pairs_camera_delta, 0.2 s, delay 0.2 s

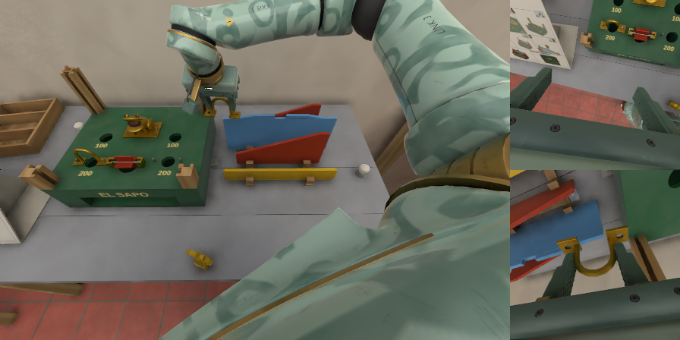R -87 -168 535, 5 22 98, -99 -9 7, 52. L -431 -54 209, -23 22 95, 97 14 21, 110. Base. Head -34 54. Camera 570, 0 -58 -81

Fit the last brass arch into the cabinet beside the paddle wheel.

R: position x=-86 y=+54 z=-7 rotation rx=+0.7 ry=-3.0 rz=-3.4 grip=-10 | L: position x=+0 y=+0 z=+0 rotation rx=+0.0 ry=+0.1 rz=+0.0 | base forward=+0 left=+0 turn_left=+0.0 | head pan=+0.1 tilt=+0.0
